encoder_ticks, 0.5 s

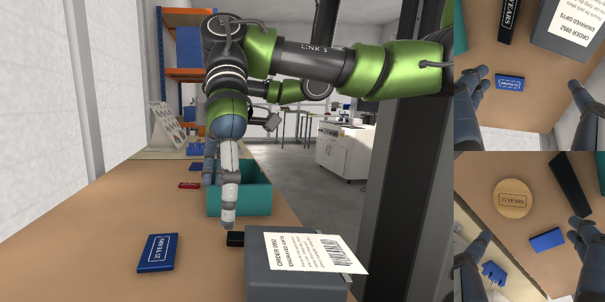R joints 23 -3 101 -40 -103 -87, 374 -421 108, 0 0 -100, 56 83 0, 113, tips 0 -66 145, 12 64 147, -12 64 147. L joints -21 6 95 -41 -107 -79, 494 137 134, 8 0 -100, 4 100 0, 117, tips 0 68 145, 12 -66 146, -12 -66 146. Torso joints 808. Base. Camera 555 440 271, -22 -95 -22, -97 23 1
2312,2011,3196,1591,877,1062,113,0,-66,145,12,64,147,-12,64,147,1804,2116,3125,1581,832,1148,117,0,68,145,12,-66,146,-12,-66,146,808,0,0,2048

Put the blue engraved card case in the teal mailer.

2361,1893,3280,1657,1207,699,112,0,-66,145,12,64,146,-12,64,146,1789,2356,2687,1612,971,1220,117,0,68,145,12,-66,146,-12,-66,146,808,0,0,2048
